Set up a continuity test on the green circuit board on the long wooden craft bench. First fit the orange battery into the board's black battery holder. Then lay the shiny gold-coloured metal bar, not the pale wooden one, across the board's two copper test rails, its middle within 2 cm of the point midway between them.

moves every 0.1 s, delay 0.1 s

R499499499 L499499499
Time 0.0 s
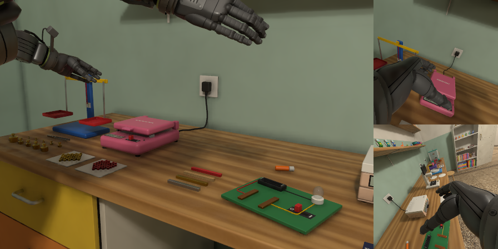C513 R521496398566553554563500423080t513490603i518589604m503590605r489590602l476588586e464449325 L431525494584555501499503400081t513510603i518411604m503411605r489410602l476412586e326498501

Rm500499500
Ri498500500m500484499r500491501l500498501
Ri496500500m500463488r500464495l502480506
Ri496500500m501452468r502446473l505455497 L499500500
Ri497500500m502463463r502455456l506448474
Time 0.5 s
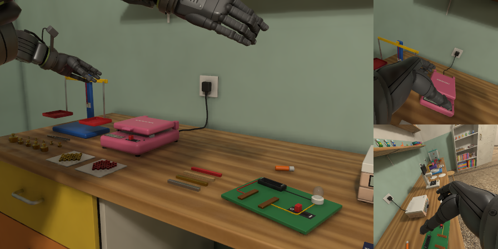C513 R521496398566553554563500423074t513490603i515589604m503563600r489567602l477577590e464449325 L431525494584555501499502400081t513510603i518411604m503411605r489410602l476412586e326498501

Rm502483472r502478462l504466460
Rl502488467
Rm500499494l500499487
Rm500500496r500500498l501500498
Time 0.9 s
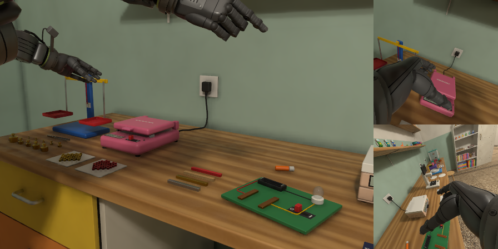C513 R521496398566553554563500423060t513489603i513589604m505537566r491533560l482532553e464449325 L431525494584555501499502400081t513510603i518411604m503411605r489410602l476412586e326498501

R499501500501500501500r500500498l500500498
R501508502506500506500
R503520505514501515500r500500498l500501498e509513494
R504533510526502526500e514522490
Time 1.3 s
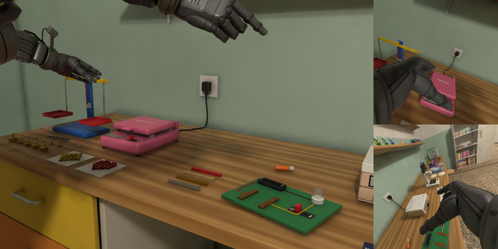C513 R522497399564553556563505423061t513489603i513589604m505537563r491533557l482532551e464450324 L430525494584555501499502400081t513510603i518411604m503411605r489410602l476412586e326498501

R503543519538504537500e520532486
R499547532550505546500r500501499e526545485
R497543546561508554500e531555487
R497532559571512561500e533563492
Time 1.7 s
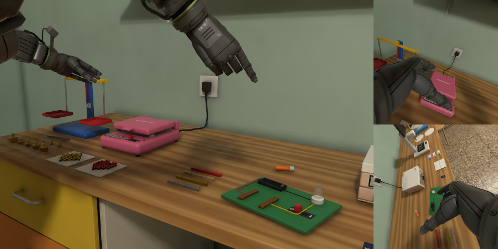C513 R522512408544545578543565437061t513489603i513589604m505537563r491533556l482533550e471460320 L430525494584555501499502400081t513510603i518411604m503411605r489410602l476412586e326498501

R504515568577518566500
R516501570580523569500
R532493565579529570500
R547496556574534570500
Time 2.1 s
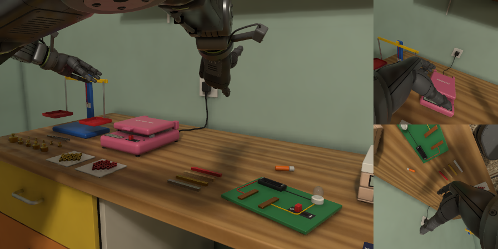C513 R525516431547497588467592520061t513489603i513589604m505537563r492534556l482533550e483484319 L431525494584555501499503400081t513510603i518411604m503411605r489410602l476412586e326498501

R557508546566538568500
R558524537557539564500e523557548
R552538530546539557500e518548552
R541546525535536550500e514536552
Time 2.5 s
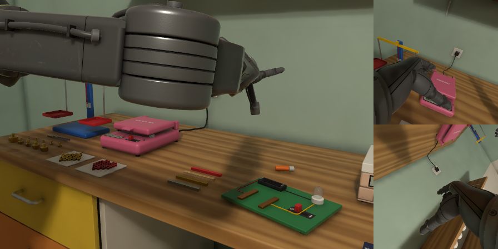C513 R546520446586496551449507586061t513489603i513589604m505537563r492534556l482533550e493507333 L431526494584555501499503400081t513510603i518411604m503411605r489410602l476412586e326498501

R529548519526532541500e510528549
R517543515518526532500e506520540
R508533510511519522500e504513531
R503520505506512513500
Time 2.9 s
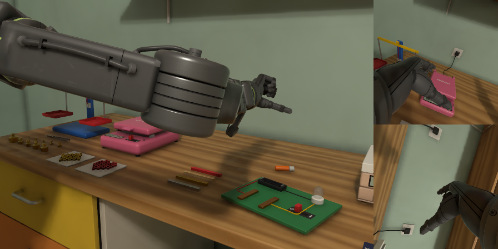C513 R557537452594529521491463592061t513489603i513589604m505537563r492534556l482533550e497517349 L431526494584555501499502400081t513510603i518411604m503411605r489410602l476412586e326498501

hold
hold
hold
hold
hold
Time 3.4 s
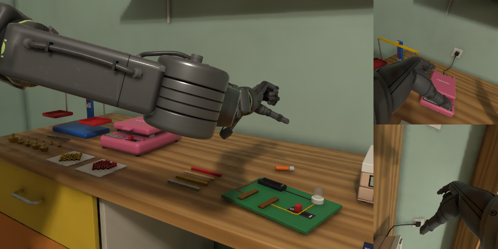C513 R558541453592535515501460591061t513489603i513589604m505537563r492534556l482533550e497519353 L431525494584555501499503400081t513510603i518411604m503411605r489410602l476412586e326498501

hold
R498498500
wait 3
R501505501499500502500t500503501i500497501
R503512503497500505500t500508502i500492502m500500499r500500499l500500499
R506520505495500509500t500502500i500499500m500500499l500499500
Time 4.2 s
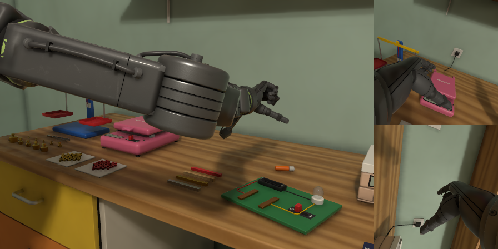C513 R558541453592536515501460592060t513490603i513588604m505537563r492534556l482533550e497519353 L431525494584555501499503400081t513510603i518411604m503411605r489410602l476412586e326498501

R508525506493499513500t500505500i500496500m499500500l500499500
R508527506492499516500t500504500i500495500m500500501
R507526506491499517500t500506500i500493500
R507524505491499518500t500506500i500493500l500501500
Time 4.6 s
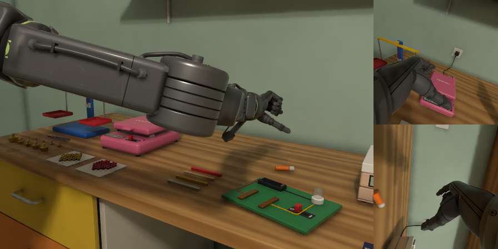C513 R560550455586549512505467594050t513496604i513582605m505537562r492534555l482532550e498519358 L431526494584555501499503400081t513510603i518411604m503411605r489410602l476412586e326498501

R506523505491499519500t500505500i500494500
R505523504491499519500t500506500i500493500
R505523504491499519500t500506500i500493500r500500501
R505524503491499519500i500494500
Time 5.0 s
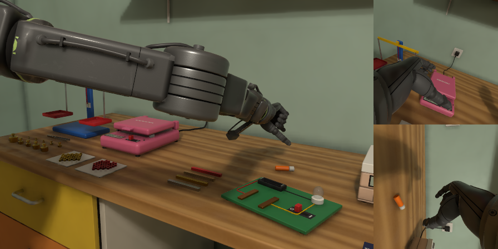C513 R563560456573568507510479597039t513503604i513573605m505537563r492534555l482533550e499516364 L431525494584555501499503400081t513510603i518411604m503411605r489410602l476412586e326498501

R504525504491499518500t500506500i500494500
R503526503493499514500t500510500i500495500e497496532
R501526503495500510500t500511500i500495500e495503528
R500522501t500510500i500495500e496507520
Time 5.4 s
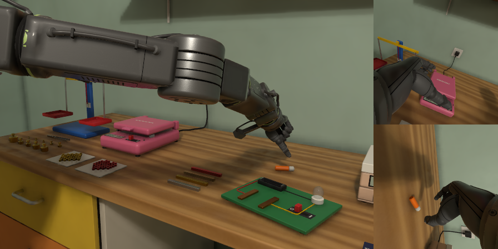C513 R565570458557582500512492599028t513510604i513566605m505537563r492534556l482533550e499512375 L431525494584555501499503400081t513510603i518411604m503411605r489410602l476412586e326498501

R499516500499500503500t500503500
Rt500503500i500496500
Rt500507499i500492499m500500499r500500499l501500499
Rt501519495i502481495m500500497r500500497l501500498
